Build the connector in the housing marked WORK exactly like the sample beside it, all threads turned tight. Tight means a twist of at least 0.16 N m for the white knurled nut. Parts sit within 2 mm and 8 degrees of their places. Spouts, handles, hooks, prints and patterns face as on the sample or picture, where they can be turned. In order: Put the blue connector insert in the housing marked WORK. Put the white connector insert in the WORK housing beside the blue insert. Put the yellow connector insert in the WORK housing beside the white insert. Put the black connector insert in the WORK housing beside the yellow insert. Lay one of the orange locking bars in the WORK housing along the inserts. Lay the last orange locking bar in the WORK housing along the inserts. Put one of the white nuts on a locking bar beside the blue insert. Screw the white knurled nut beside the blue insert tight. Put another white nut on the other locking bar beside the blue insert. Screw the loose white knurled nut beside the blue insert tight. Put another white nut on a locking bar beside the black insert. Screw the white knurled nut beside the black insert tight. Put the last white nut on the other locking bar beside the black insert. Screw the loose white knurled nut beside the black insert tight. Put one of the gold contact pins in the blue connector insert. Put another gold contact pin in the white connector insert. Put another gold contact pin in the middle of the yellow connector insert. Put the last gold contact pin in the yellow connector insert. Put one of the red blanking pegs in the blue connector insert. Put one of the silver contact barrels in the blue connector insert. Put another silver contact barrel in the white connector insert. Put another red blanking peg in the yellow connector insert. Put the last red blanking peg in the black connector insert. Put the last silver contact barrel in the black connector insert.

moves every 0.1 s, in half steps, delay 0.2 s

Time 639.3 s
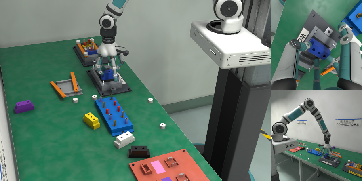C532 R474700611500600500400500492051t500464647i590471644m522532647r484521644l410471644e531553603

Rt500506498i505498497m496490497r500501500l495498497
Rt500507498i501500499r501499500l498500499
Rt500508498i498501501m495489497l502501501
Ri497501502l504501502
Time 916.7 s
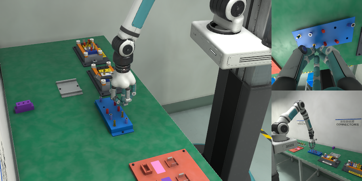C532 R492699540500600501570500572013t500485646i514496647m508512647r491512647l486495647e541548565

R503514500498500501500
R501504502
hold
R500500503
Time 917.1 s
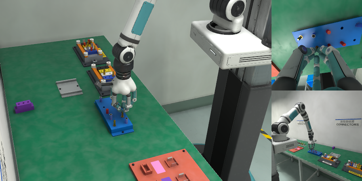C532 R493703537500600500569500572013t500485646i514496647m508512647r491512647l486495647e538552562

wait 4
R502498503
hold
R501498504
hold
hold
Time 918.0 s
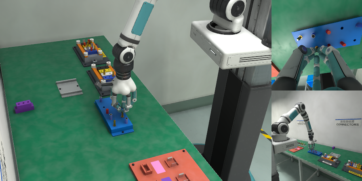C532 R493704538500600500569500572013t500485646i514496647m508512647r491512647l486495647e538553562

hold
R501502502t500498500i502499500m502502500r499502500l498499500
R501508502
R501518502
R501522502
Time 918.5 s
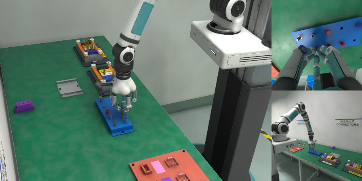C532 R493704538500600500569500572014t500484646i515495647m509512647r491512647l486495647e538553562

R502516503
R502508503
hold
hold
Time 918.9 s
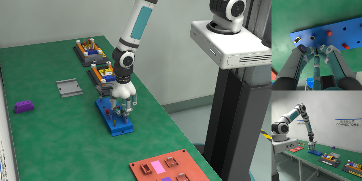C532 R493708538500600500569500572018t500483646i516495647m510514647r490514647l484495647e536556561

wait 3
Rt500503500i496501500m497497500r502497500l504501500
Rt500504500i495502500m496496500r503496500l505502500
Rt500505501i494502500m496495500r503496500l505502500
Rt500505500i494502499m496495499r503495499l506502499
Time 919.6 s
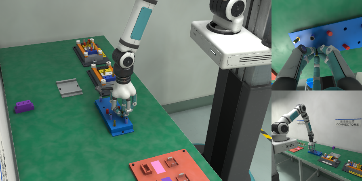C532 R493709538500600500569500572015t500484646i515495647m509513647r491513647l485495647e536556561

Rt500505500i494502499m496495499r503495499l506502499
Rt500506499i493502500m496493501r504495499l506502500
Rt500501499i498501500m497496501r503496501l501501499
Rt500512493i483505488m489484487r510486489l518506488
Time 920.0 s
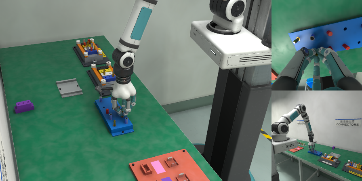C532 R493709538500600500569500572006t500489647i510497648m506509648r493509647l490496648e536556561

Rt500523482i468510471m480472468r519474472l532510471
Rt500531474i460513457m475466454r525467457l541513458
R501496502t500530475i462513460m476467457r524468460l540513459
R501492502t500528477i462512461m476467459l539512460
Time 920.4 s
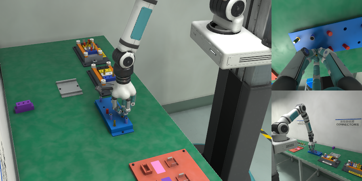C532 R493709538500600500569500572001t500491646i508497647m505507647r495507647l491497647e536556561

R501476504l539511461
R500456507
R496440518
R491432537
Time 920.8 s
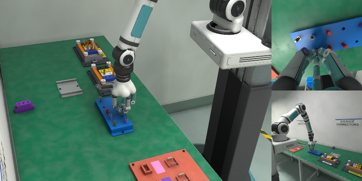C532 R493705538500600500569500572001t500491645i508498646m504507647r495507646l491497646e537554561

R485436562
R477450588
R472470608
R470486619
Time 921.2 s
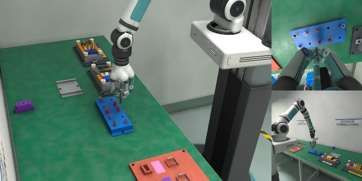C532 R490692548500600500569500572001t500491645i508498646m504507647r495507646l491497646e542545569

R468496623
R469500624
R469500624
R468498623
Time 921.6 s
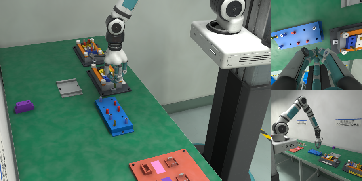C532 R482689574500600500569500572001t500491645i508498646m504507647r495507646l491497646e541543582

R467498621
R468498620
R473498609t500527478i463511462
R477498595
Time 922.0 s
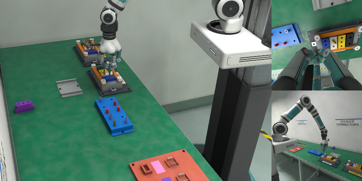C532 R475689601500600499569500572001t500491645i508498646m504507647r495507646l491497646e537545596

R482504575
R487512553
R492520532
R497522515
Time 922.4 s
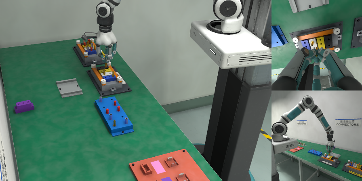C532 R470690620500600500569500572001t500491646i508498646m504507647r495507646l491497646e535549606

R501520504
R501512502
hold
hold
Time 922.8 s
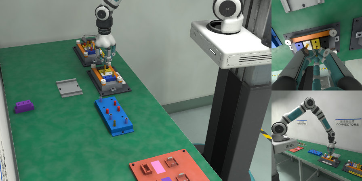C532 R469695623500600500569500572001t500491646i508498646m504507647r495507646l491497646e532553609

hold
hold
Rt499527479m477466458
hold
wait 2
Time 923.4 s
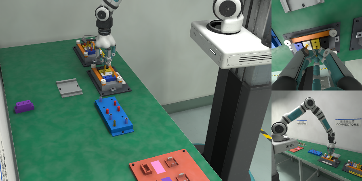C532 R469695623500600500569500572001t500491646i508498646m505507647r495507646l491497646e531553609

hold
R503500498
hold
R502498499
hold
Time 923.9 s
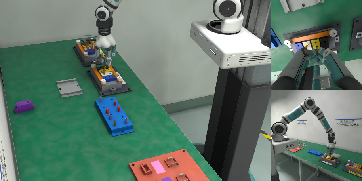C532 R469695623500600500569500572001t500491646i508498646m505506647r495507646l491497646e531553609

hold
R501500502t499527479i463511463m476467458l540511460
R502504503
R502508503
R501510502
R502508499
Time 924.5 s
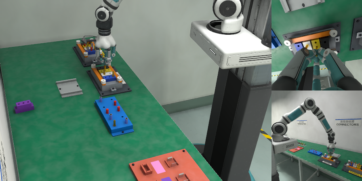C532 R469696623500600500569500572001t500491646i508498646m505506647r495507646l491497646e531554609

R502504499
R503502500
hold
hold
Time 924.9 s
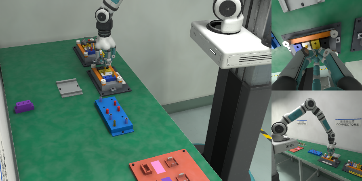C532 R468697623500600500569500572001t500491646i508498646m505506647r495507646l491497646e530555609

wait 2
R503508500
R503512500
R503516500
R503518500
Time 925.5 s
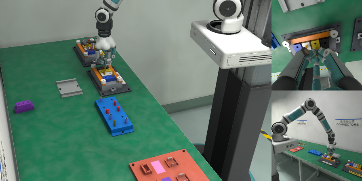C532 R468698623500600500569500572001t500491646i508498646m505506647r495507646l491497646e530555609

R504520499
R504522499
R504522499
R504522499
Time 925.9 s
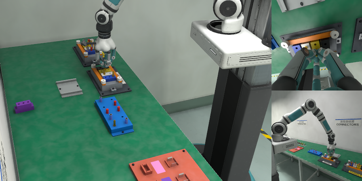C532 R468700623500600500569500572001t500491646i508498646m504506647r495506646l491497646e529556610

hold
Rt500529476i462512461m477468460l539513460
hold
R506514501
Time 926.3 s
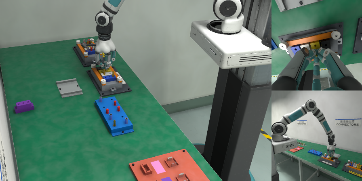C532 R468702623500600500569500572001t500492645i508498646m505507646r495507646l491497646e528557610

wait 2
R504506499t500516490i478507484m486481483r514481484l523507484
R503502500t500499500i499500500m500499500r500499500l501500500
R503502500i501500500m500500499r500500499l500499500
Rm500500499r500500499l500500499
Rt500500499i500500499m500500499r500500499l500500499
R503500500t500499499i500500499l500500499
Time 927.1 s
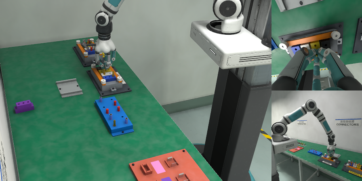C532 R468701623500600500569500572005t500489646i509497647m506508647r494508647l490497647e528557610

R504494502t500497499i503499499m502502499r498502499l497499499
R503486500
R503468498t500498500r499502500
R505456494t500499501i502499501m502502501r499502501
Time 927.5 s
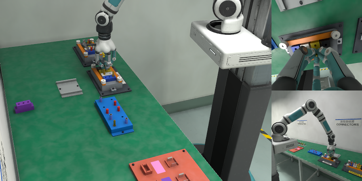C532 R469701624500600500569500572008t500487645i511497646m507509646r493510646l488496646e529557610

R506462478l499500501
R508476458500498500500
R512488430t500499501
R515496405500498500500
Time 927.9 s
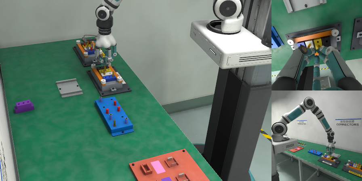C532 R469693620500600500569500572013t500486646i514496647m509511647r491512646l486496646e532552608

R521500386500496500500
R522498377
R521498373498496501500
R522498375
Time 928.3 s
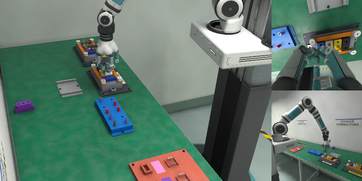C532 R473693598500600501567500574013t500485647i514496647m509512647r491512646l486496647e534548598

R521498376499496498500
R521498376499496498500
R521500376498496501500
R521500376498496501500
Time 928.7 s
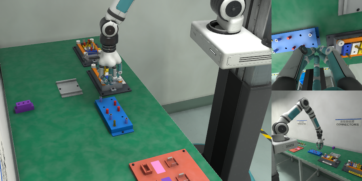C532 R477692570500600501565499576013t500485647i514496647m509512647r491512646l486496647e536547583

R522498377499496498500
R521500383499496498500
R517508397
R514516413497498500500
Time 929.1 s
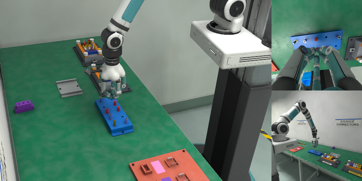C532 R482693542500600501563499578013t500485647i514496647m509512647r491512646l486496647e539548569

R511528436
R507536457498498501500
R505536476
R504528492
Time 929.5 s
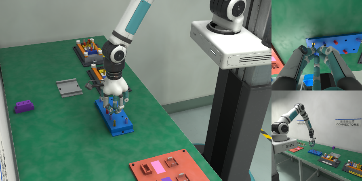C532 R485698524500600501562499579013t500485647i514496647m509512647r491512646l486496647e539554558

R503516500
R501504502
R501500502
hold
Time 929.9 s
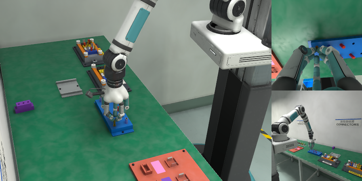C532 R485703522500600500561500579013t500485647i514496647m509512647r491512646l486496647e537558555

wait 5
R501498504
hold
hold
hold
R500502503t500498500i502499500m501502500r499502500l498499500
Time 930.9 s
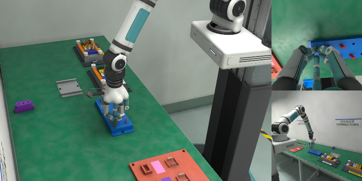C532 R485703522500600500561500579013t500485647i514496647m509512647r491512646l486496647e537559555

R501508504
R501518504i502499500
R502522503r499501500
R501516502
R501508502
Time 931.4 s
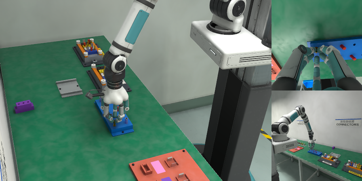C532 R485706523500600500561500579017t500483647i515495647m510513647r491513646l484495647e536560554

hold
hold
R501498502
hold
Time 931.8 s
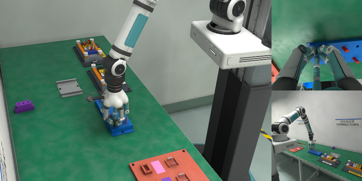C532 R485709522500600500561500579018t500483647i516495647m510513647r490514646l484495647e535562554

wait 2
Rt500504500i497501500m498497500r502497500l504501500
Rt500505500i495502500m497496500r503496500l505502500
Rt500505500m497495500l505502500
Rt500505500i495502500m496495500r503496500l506502500
Rt500505500i494502500m496495500r503496500l506502500
Rt500506499i494502499m495494501r503495499l507502500
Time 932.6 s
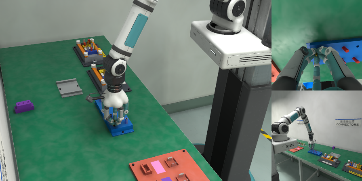C532 R485709522500600500561500579009t500488647i512496647m507510647r492511647l488496647e535562554

Rt500502499i492503501m496494501r504494501l506502501
Rt500508495i488504494m492489491r506491493l512504492
Rt500520487i473508478m482475474r516478479l529509476
Rt500530477i461513458m475466456r523468461l540513457
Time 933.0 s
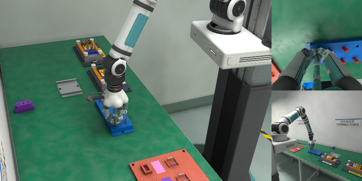C532 R485708522500600500561500579005t500490648i509497650m506508651r494509649l490497650e535562554

R501496502t500531475i460513455m474465454r524467459l542514455
R501490502i461513458m475465456r524468461l541513457
R501476504t500529476m475465457l540513458
R502456509
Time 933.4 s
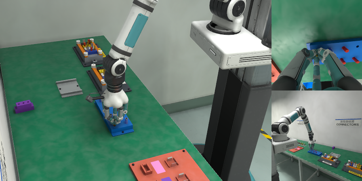C532 R485708522500600500561500579001t500492646i508498647m505507648r494507646l492497647e535562554

R500442523
R497438545500498500500
R493448573
R490466599500498500500
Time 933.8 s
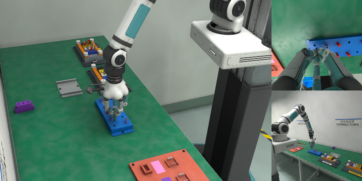C532 R485699526500600500561500579001t500492646i508498647m505507648r495507646l492498647e538556557

R489482614500496500500
R488492623
R488498625502496499500t500526479i463512461m471467456r529471461l538515459
R488500625502496499500t500527477
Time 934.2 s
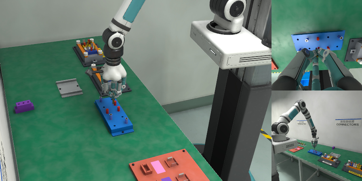C532 R482692548500600500559501581001t500494645i507498646m507506648r491505646l493497647e539548569

R488498625500496500500r529471461l539514459
R487498628500496500500i462510462
R487498628i462511460m471466455r530470460
R489498627503496500500
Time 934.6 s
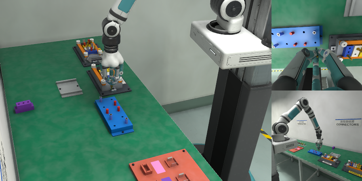C532 R479692575500600499557501582002t500494645i507499646m506508648r491507647l492497647e537546583

R489498624
R488500620501496502500
R488500610t500527478r530470460
R491498597500498500500
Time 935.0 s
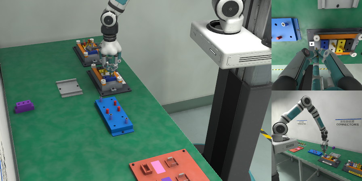C532 R476692603500600500555500584002t500494645i508500646m506509648r491507647l492497647e535547597

R493498576502498499500
R496498554503498500500l540512459
R497502532r531471460
R499510516
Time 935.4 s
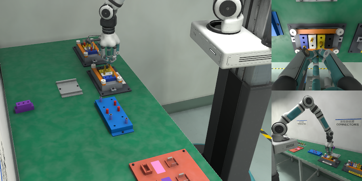C532 R473692622500600500553500585002t500494644i508500646m506508648r491507647l492498647e535549608

R502512506
R501510502i461510460
R502504499i462511461
Rl540511459
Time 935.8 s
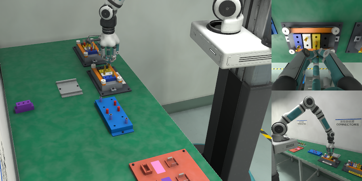C532 R473695626500600500553500585002t500495644i507499646m507508648r492508647l492499647e534551610

hold
hold
hold
Rm470466455
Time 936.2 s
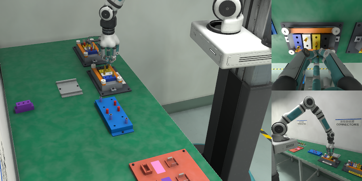C532 R473695625500600500553500585002t500495644i508500646m507508648r493509647l492498647e533551610

hold
hold
hold
hold
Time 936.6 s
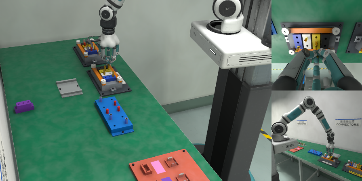C532 R473695625500600500553500585002t500495644i508499646m506509648r493509647l492498647e533551610

R502500499
hold
Rm471465454
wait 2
R502498499502502499500r530470460
R502498499505508496500
R500498497511514494500
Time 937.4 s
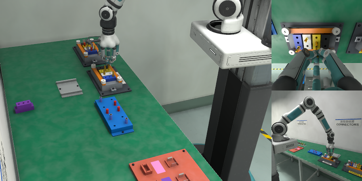C532 R473695625500600500553500585002t500495644i508499646m506509648r493509647l492498647e533552610

R499500496514516492500
R499504496511512494500
R500506497505506496500
R502508499502502499500
